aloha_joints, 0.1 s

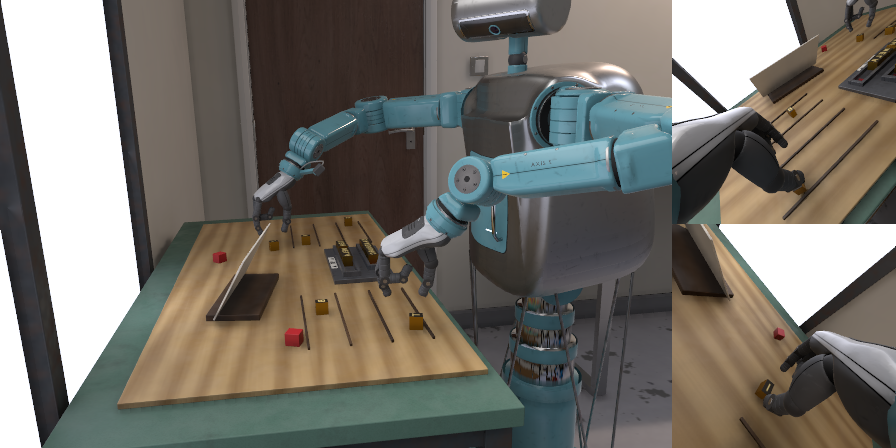R joints 97 48 -100 97 60 -51 48, 597 -219 64, 0 0 -100, 97 23 0, 27, tips 15 18 124, 15 76 126, 6 43 74. L joints 99 93 -108 138 61 -41 47, 386 282 72, -5 -24 -97, -98 21 -1, 27, tips 15 -18 124, 15 -76 126, 6 -44 74. Torso joints 270. Base. Camera 587 1141 401, -10 -97 -24, -99 12 -4
[1.728, 1.619, -1.876, 2.407, 1.063, -0.715, 0.826, 0.28, 0.015, -0.018, 0.124, 0.015, -0.076, 0.126, 0.006, -0.044, 0.074, 1.687, 0.837, -1.738, 1.690, 1.041, -0.890, 0.845, 0.28, 0.015, 0.018, 0.124, 0.015, 0.076, 0.126, 0.006, 0.043, 0.074, 0.270, 0.000, 0.000, 0.000]

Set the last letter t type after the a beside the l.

[1.704, 1.689, -1.876, 2.384, 1.158, -0.670, 0.669, 0.28, 0.015, -0.018, 0.124, 0.015, -0.076, 0.126, 0.006, -0.044, 0.074, 1.687, 0.836, -1.738, 1.689, 1.041, -0.891, 0.845, 0.28, 0.015, 0.018, 0.124, 0.015, 0.076, 0.126, 0.006, 0.043, 0.074, 0.270, 0.000, 0.000, 0.000]
